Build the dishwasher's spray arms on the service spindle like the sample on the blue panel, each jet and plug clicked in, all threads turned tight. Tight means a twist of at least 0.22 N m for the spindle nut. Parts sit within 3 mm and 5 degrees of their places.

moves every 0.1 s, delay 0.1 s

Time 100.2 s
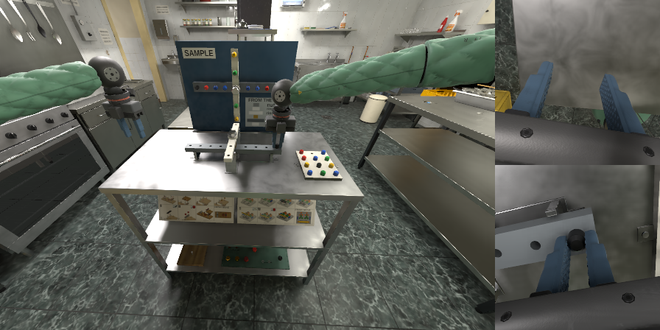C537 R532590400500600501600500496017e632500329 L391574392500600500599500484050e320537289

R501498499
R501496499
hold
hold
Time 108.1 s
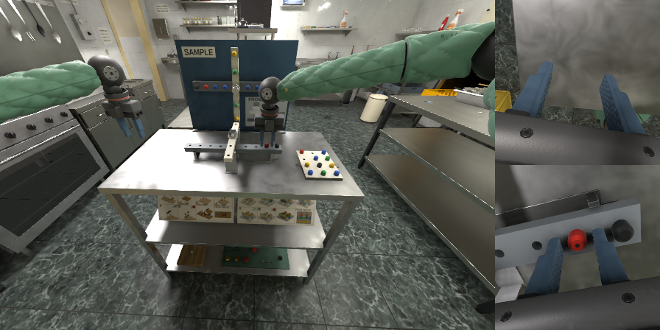C537 R521588400500600500600500495032e623498332 L391574391500600500599500484050e320537288

R513486489e507496493
R523492482e516498488
R532498476e526503484
R537504472e531507482
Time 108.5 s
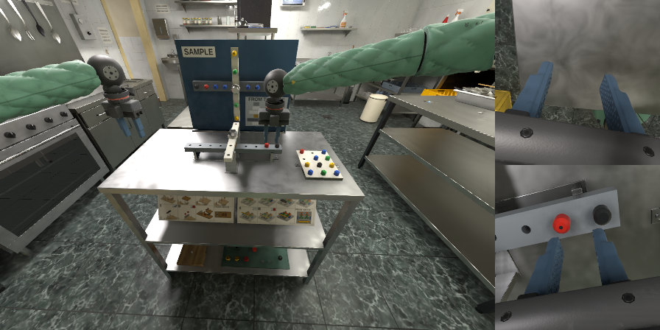C537 R526583396500600500600500495032e629495327 L391573391500600500599500484050e320537288

R539507470e532509480
R539508469e533510478
R538509469e532511477
R538511470e531513477
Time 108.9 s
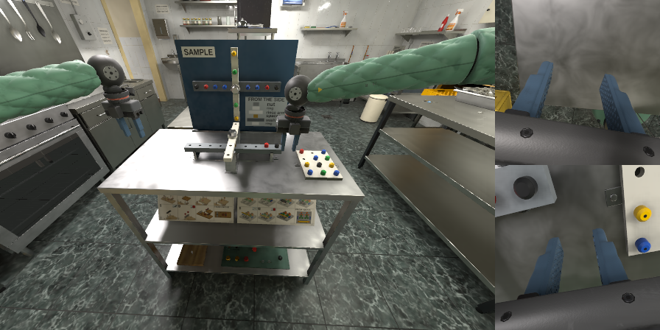C537 R542586383500600501600500495032e645498315 L391573391500600500599500484050e319537289

R537513471e530515477
R531515476e524515482
R523518482e516516490
R513521489e510522500
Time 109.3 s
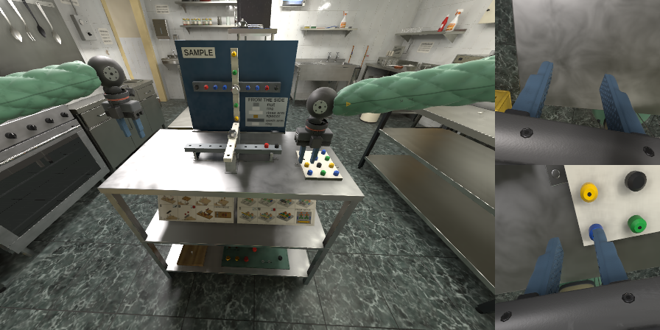C537 R558593371500600501600500495032e661505302 L391573391500600500599500484050e319537289

R505519495e506526507
R502515498e502521509
R501509499e498510508
R501503499
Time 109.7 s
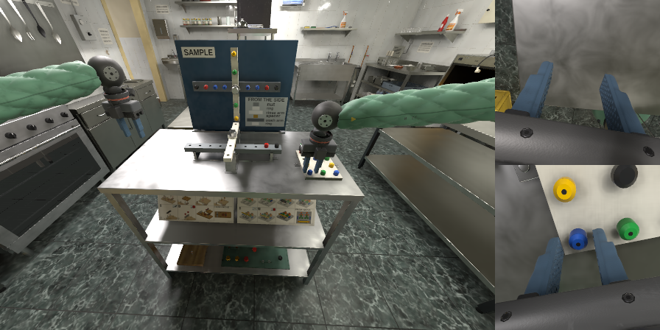C537 R560600369500600500600500495032e663512303 L391574391500600500599500484050e319537289

R501500498
hold
hold
hold
